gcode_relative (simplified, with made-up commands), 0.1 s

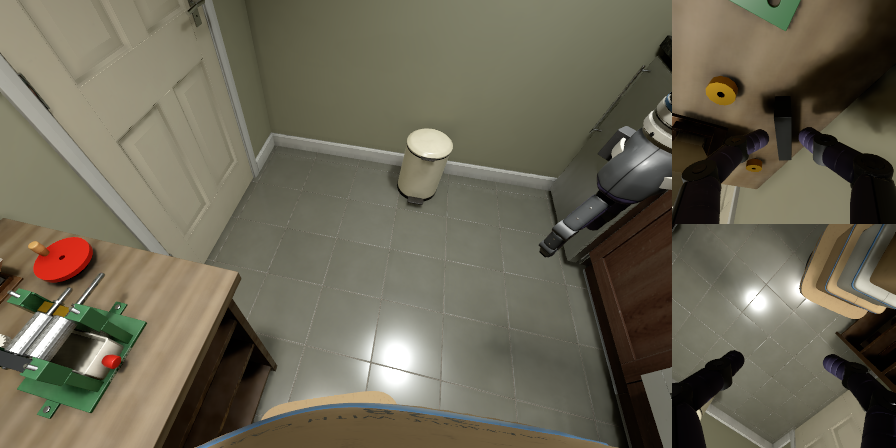R 271 -334 257, 0 0 -100, -35 94 0, 69, tips 0 -43 146, 0 42 147. L 355 749 49, 43 6 -90, -14 99 0, 26, tips 0 21 146, 0 -21 147. Base. Camera 89 -7 576, 59 -8 -80, -13 -99 0

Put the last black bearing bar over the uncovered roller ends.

T1 G91 G1 X0.0 Y0.0 Z0.0 A0.0 B0.0 C0.0 S68.5
T2 G91 G1 X2.5 Y0.2 Z-5.2 A0.0 B0.0 C0.0 S25.3
